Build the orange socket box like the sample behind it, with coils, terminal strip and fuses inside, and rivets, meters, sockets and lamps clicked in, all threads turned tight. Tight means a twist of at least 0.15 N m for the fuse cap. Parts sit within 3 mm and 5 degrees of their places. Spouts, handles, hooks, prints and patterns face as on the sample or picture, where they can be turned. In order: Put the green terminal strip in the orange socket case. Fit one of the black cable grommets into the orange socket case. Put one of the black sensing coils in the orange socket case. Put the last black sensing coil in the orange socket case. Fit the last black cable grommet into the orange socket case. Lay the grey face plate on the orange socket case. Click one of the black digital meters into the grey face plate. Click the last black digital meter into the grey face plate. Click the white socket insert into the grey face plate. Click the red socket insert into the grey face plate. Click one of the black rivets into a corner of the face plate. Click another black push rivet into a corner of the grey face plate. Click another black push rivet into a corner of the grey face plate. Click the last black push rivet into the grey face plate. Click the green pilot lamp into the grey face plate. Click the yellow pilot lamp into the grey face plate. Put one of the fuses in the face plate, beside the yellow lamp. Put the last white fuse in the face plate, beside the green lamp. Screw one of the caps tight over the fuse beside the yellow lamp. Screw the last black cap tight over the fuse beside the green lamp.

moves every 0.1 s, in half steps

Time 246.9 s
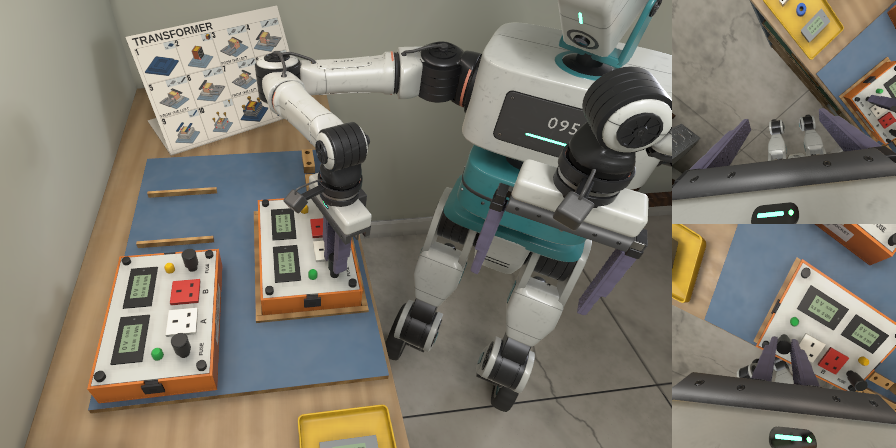C546 R506669387500600500451500587024e477614455 L569624342500600500411500545128e643571339

R500504504
R498500500
R496500498
R498500496
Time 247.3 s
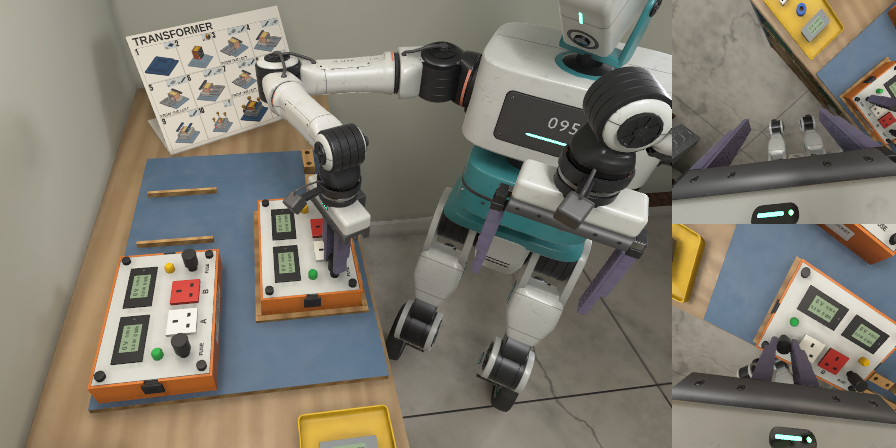C546 R506670387500600500451500587024e477614455 L569624342500600500411500545128e643571339

R502500496
R504500498
R504500500
R502500504
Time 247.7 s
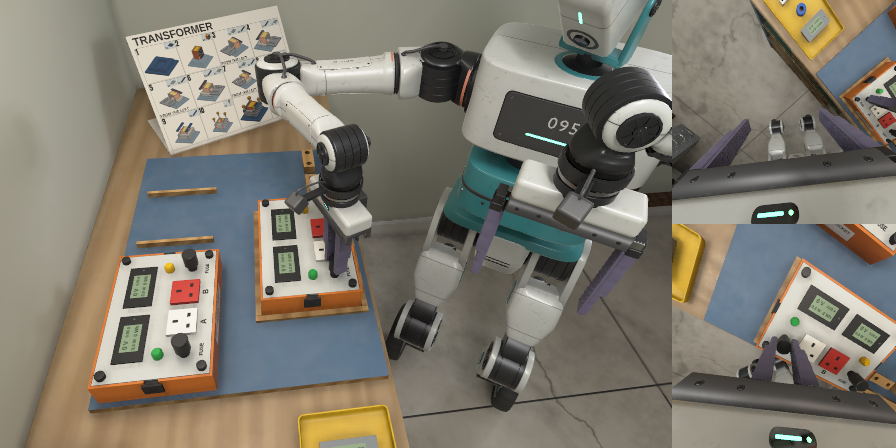C546 R507670387499600500451500587024e477614454 L569624342500600500411500545128e643571339

R498502504
R498506502
R498508498
hold
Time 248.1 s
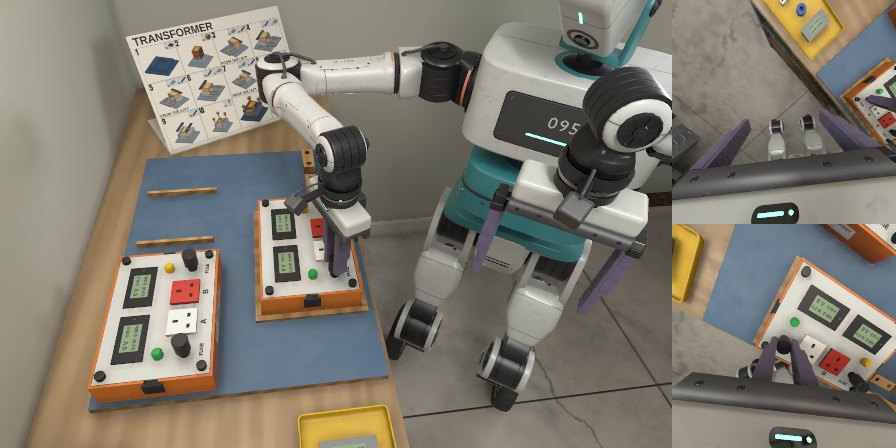C546 R507671387500600500451500587024e477614455 L569624342500600500411500545128e643571339

hold
R500502498500538500500
R500502498500576500500
R500502498500588500500
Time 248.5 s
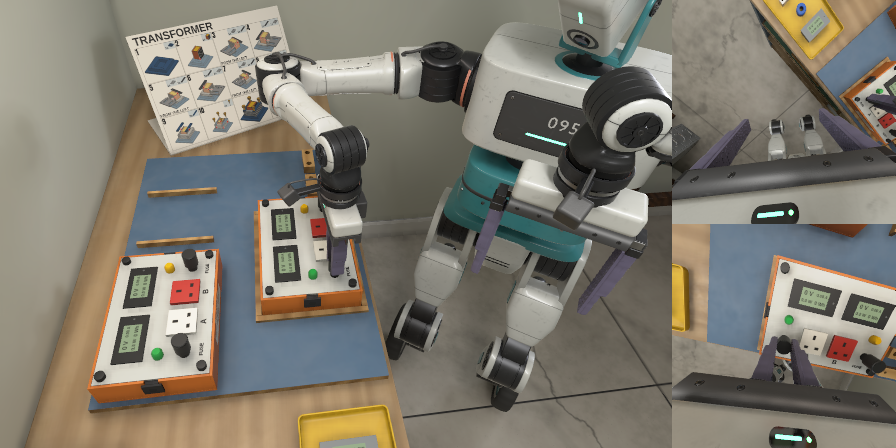C546 R507671387500600500485500599024e477614455 L569624342500600500411500545128e643571339

R500502498500590500500
R500502498500590500500e500496500
R500502498500590500500
R500502498500590500500
